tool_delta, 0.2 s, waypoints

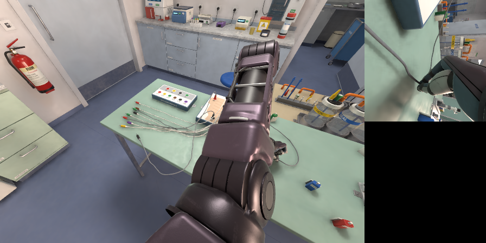R 407 535 270, 50 75 -44, 67 0 74, 0, tips 13 36 105, 14 46 106, 5 37 56, -8 35 50, -18 34 45. Base. Head -56 48. Camera 1413, 0 74 67, 100 0 0

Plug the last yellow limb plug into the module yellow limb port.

R479509519500500500500t499507498i501490497m500500499r500500500l500500500 B500500500
